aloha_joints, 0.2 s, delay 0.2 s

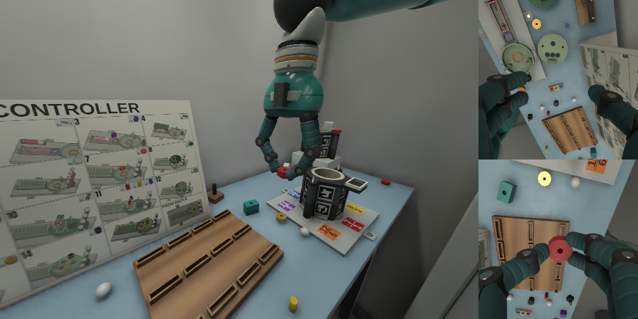R joints 82 100 -75 139 97 -75 -128, 298 -310 180, 0 1 -100, -100 -9 0, 16, tips 0 -17 145, 12 15 147, -12 17 146. L joints 102 59 -70 95 -77 97 29, 478 165 293, 0 0 -100, 87 -50 0, 62, tips 0 40 145, 12 -39 146, -12 -39 146. Torso joints 476. Base. Head -46 20. Camera 173 -67 290, 65 -67 -34, -72 -70 0
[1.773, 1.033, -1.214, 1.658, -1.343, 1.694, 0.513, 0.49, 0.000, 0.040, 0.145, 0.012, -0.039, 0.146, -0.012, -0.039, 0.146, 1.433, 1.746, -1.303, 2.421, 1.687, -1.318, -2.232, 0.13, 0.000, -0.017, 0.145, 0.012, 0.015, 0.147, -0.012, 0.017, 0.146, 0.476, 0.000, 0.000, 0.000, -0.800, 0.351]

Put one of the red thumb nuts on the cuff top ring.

[1.774, 1.033, -1.215, 1.657, -1.343, 1.695, 0.513, 0.50, 0.000, 0.041, 0.146, 0.012, -0.039, 0.146, -0.012, -0.040, 0.146, 1.316, 1.991, -1.349, 2.323, 1.722, -1.208, -2.605, 0.01, 0.000, -0.005, 0.141, 0.012, 0.005, 0.143, -0.012, 0.007, 0.144, 0.476, 0.000, 0.000, 0.000, -0.799, 0.351]
